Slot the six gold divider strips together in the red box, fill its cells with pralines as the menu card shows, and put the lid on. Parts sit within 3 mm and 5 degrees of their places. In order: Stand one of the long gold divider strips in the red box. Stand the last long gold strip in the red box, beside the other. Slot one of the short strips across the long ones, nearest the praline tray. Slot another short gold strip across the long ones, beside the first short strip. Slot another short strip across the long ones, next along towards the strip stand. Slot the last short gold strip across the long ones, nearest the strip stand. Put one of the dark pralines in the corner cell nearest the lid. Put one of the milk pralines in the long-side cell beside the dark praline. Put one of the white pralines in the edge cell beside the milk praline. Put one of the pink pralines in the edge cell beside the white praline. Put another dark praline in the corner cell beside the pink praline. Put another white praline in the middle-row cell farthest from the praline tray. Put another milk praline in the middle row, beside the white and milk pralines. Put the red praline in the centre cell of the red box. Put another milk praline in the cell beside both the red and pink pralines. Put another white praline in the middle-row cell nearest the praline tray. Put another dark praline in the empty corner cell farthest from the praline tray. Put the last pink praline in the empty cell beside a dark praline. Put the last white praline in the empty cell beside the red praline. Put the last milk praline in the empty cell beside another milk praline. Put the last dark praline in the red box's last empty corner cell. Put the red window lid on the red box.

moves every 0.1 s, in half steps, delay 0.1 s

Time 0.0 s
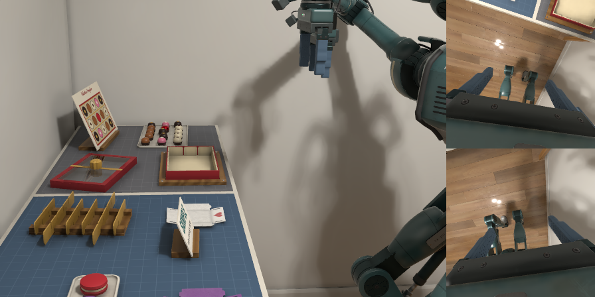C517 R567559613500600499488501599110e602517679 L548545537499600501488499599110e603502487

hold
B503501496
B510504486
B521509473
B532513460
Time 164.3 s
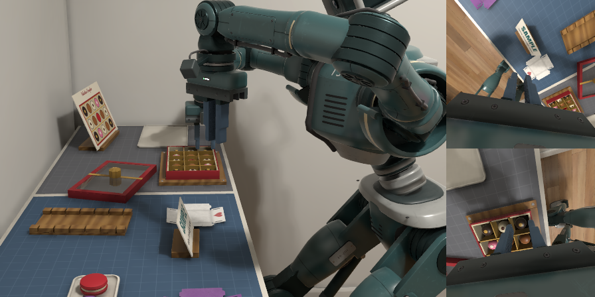C517 R489609599499599512600500509032e519552661 L496570481500600500428500570016e549521428

R493494493
R479482481498500500500
R461478463496498501500
R440484445496496501500e443484453
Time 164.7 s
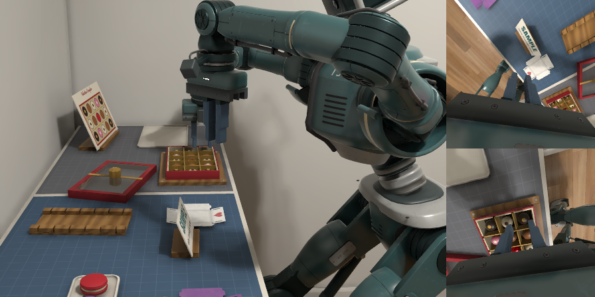C517 R486607596499599511600500509032e517552659 L496570481500600500428500570016e549521428

R429492435496496499500e436484442
R427496433496496499500e439486437
R426498431494496501500e445494437
R426498431494496501500
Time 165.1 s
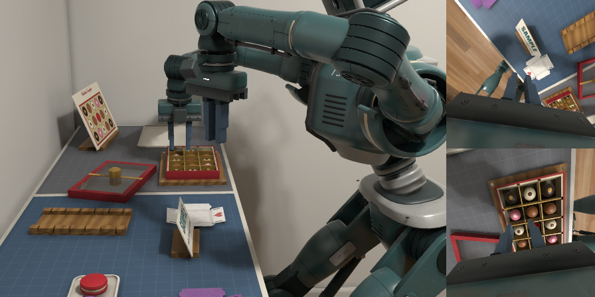C517 R471605581500600508599499512032e504549647 L496570481500600500428500570016e549521428

R424498431494494501500
R426498431494494501500
R429498433494496501500
R427498433496496501500
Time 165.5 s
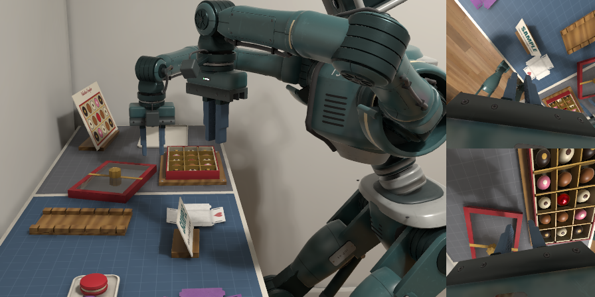C517 R455605566500600504599500516032e493549631 L496570481500600500428500570016e549521428

R431500437496496501513
R438500444496496501500
R450498454496498501500
R461498465496498501500
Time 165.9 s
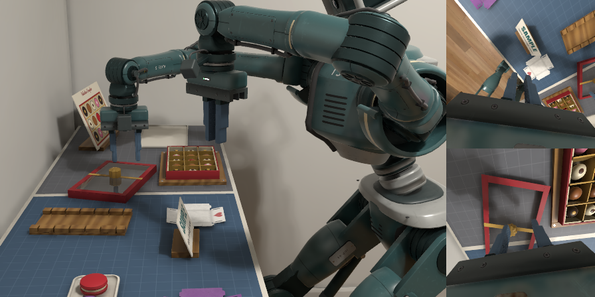C517 R441604552500600501598500518045e487550613 L496570481500600500428500570016e549521428

R475500479
R489502491
hold
hold
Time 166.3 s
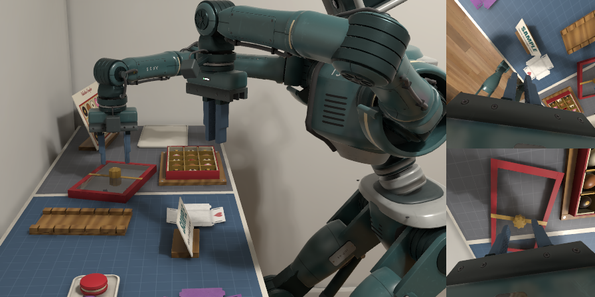C517 R436604548500600500598500519045e486550605 L496570482500600500428500570016e549521428

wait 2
R498516500
R498532498
R498536498
R498528500
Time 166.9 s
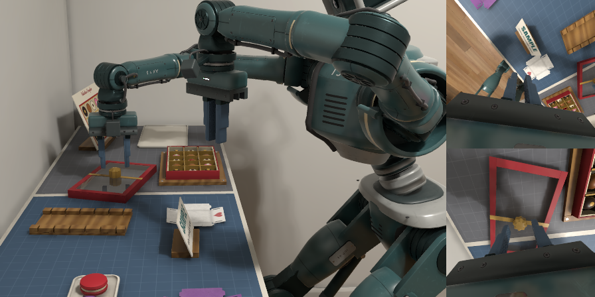C517 R436608548500600500598500519045e486552605 L496570481500600500428500570016e549521428

R500516500
R500506500
hold
R500500500500500500460
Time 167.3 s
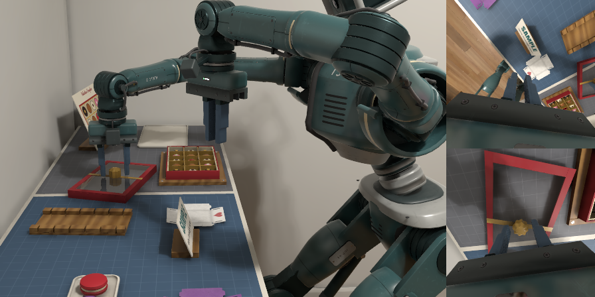C517 R436612548500600500598500519045e485554605 L496570481500600500428500570016e549521428

R500500500500500500460
R500500500500500500460
R500500500500500500465
hold
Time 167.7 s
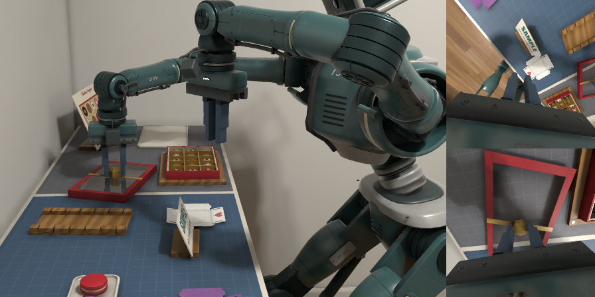C517 R436612548500600500598500519027e485554605 L496570481500600500428500570016e549521428

hold
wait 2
R500472500
R504446503
R529446518500494500500
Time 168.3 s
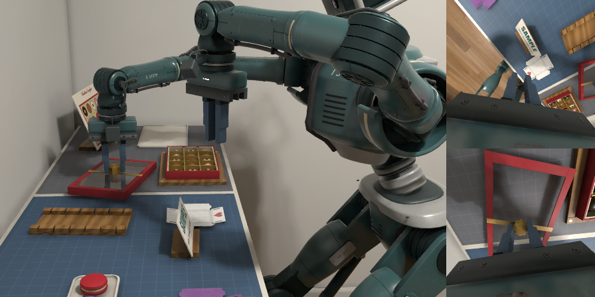C517 R436608548500600500598500519026e485553605 L496570481500600500428500570016e549521428

R555462535500490500500
R573478547498488500500
R582488552500486498500e528486587
R584496553500484498500
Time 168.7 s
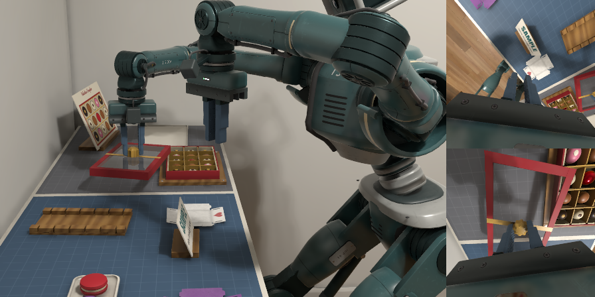C517 R449600556499600499596501527026e488548618 L496570481500600500428500570016e549521428

R584500553500484498500
R584502555500484498500
R584502553500484498500
R575502547498486498500
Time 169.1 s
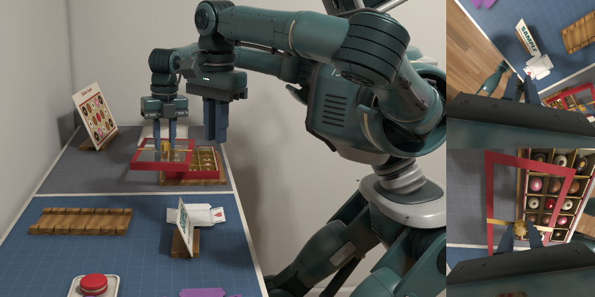C517 R467600569499600499592501538026e496548636 L496570481500600500428500570016e549521428

R564504540500488498500
R551506532500492498500
R537508523500494500500
R520506513
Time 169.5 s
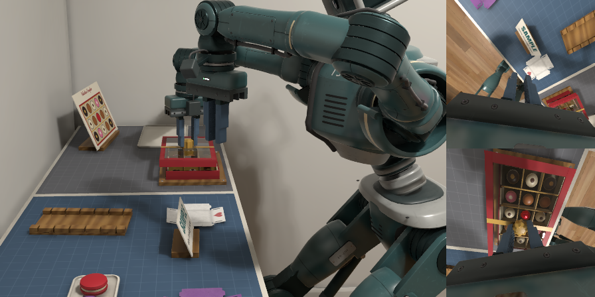C517 R480601577500600498589501545026e504549648 L496570481500600500428500570016e549521428

hold
hold
R500508500502500498500
R500516500
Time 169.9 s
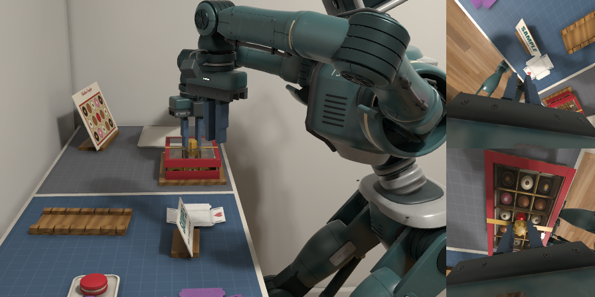C517 R481602578500600498589501546026e506550650 L496570481500600500428500570016e549521428

R498518500502500500500
R498516500
R500516500
R500516500
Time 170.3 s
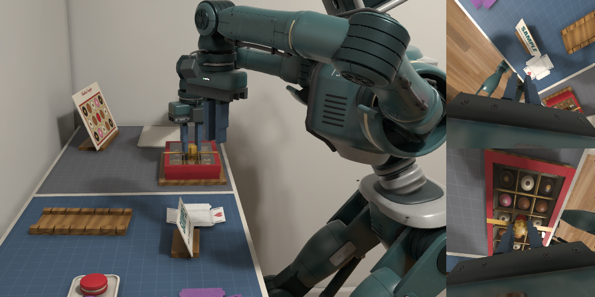C517 R481606578500600500589500546026e506551649 L496570481500600500428500570016e549521428

R500514500
R500510500
hold
hold
R500504500500500500516
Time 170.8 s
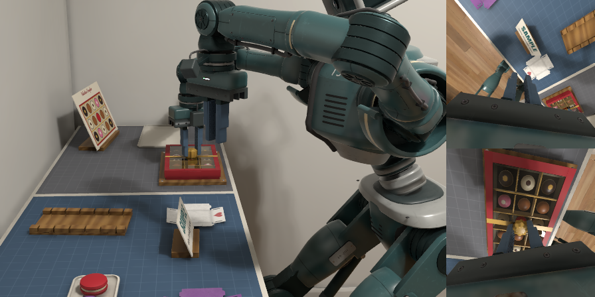C517 R481608578500600500589500546026e506552649 L497570481500600500428500570016e549521428

hold
hold
hold
R502484498
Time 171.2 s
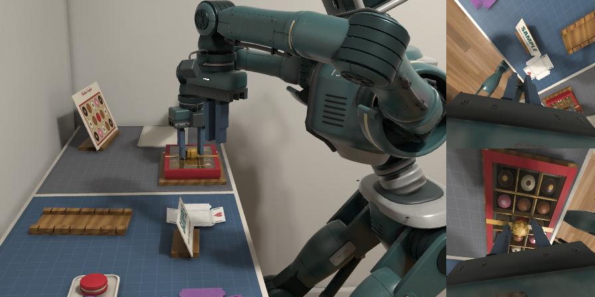C517 R481609578500600500589500546042e506552649 L496570481500600500428500570016e549521428

R502454498e502474502
R510426499
R528408496
R540400495
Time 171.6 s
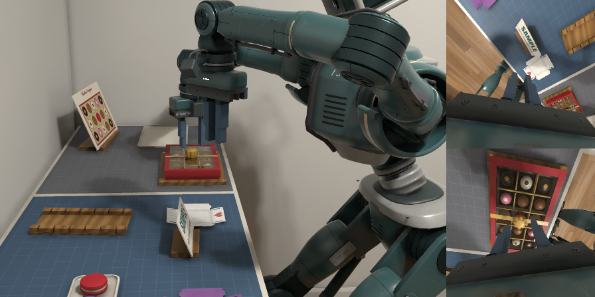C517 R482599578500600500589500546042e506548649 L496570481500600500428500570016e549521428

R542398494
R538410495
R531422494
R522446497
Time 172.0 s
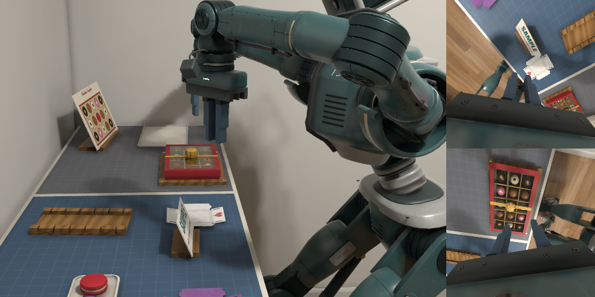C517 R491578577500600500589500546042e507540649 L496570481500600500428500570016e549521428

R510476499
hold
hold
hold
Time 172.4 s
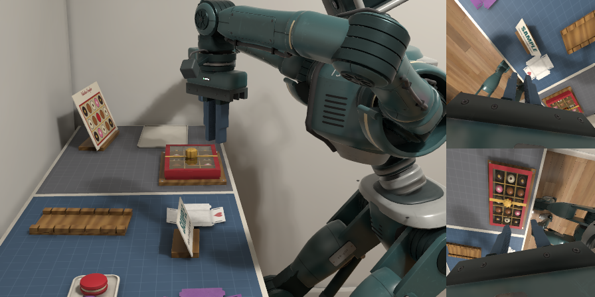C517 R494571577500600500589500546042e507537648 L496570482500600500428500570016e549521428

hold
hold
hold
hold
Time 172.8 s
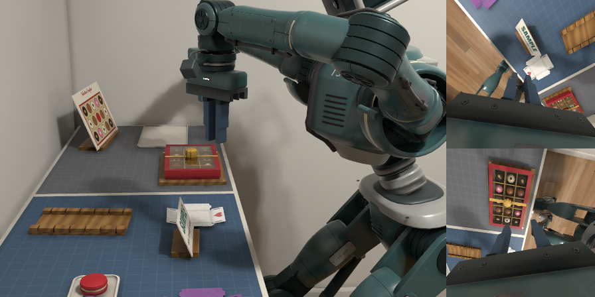C517 R494571577500600500589500546042e507537648 L496570481500600500428500570016e549521428

hold
hold
hold
hold
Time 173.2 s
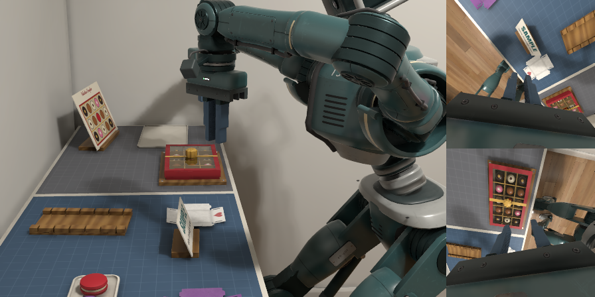C517 R494571577500600500589500546042e507537648 L496570481500600500428500570016e549521428

done
